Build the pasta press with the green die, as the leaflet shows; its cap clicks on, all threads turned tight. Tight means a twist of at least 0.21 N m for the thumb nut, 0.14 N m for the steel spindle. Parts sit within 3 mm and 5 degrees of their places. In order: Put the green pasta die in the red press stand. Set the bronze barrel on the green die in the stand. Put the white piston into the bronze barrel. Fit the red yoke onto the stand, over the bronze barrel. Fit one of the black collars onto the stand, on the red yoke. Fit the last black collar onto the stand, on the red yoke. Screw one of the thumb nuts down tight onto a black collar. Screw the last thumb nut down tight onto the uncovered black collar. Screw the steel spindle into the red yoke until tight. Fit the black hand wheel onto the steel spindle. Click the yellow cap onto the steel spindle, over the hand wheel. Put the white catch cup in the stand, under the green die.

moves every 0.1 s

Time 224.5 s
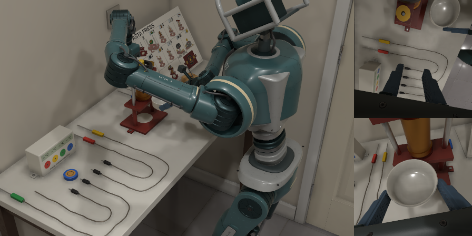C535 R492762645431564532543502590086e557718698 L455717624500600500585500447036e462669550

R501551507500516500500e461479479
R496554508e467477481
R489546511e475479484
R480527515e487485492
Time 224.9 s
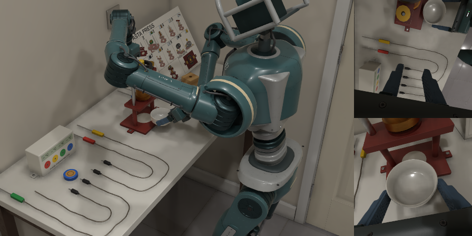C535 R489781648434564539552502585086e543710690 L455717624500600500585500447036e462669550

R476512516e497493499
R477504515e500495501
R483501511e501498501
hold
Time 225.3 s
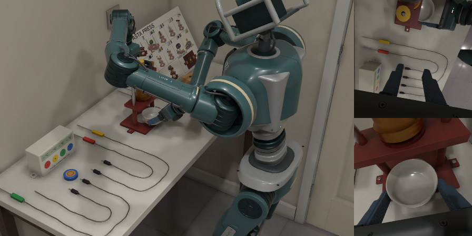C535 R480784655435565539553502585086e542707690 L455717624500600500585500447036e462669550

R498500501500500500500
hold
R500499500
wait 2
L501499499
L501498499
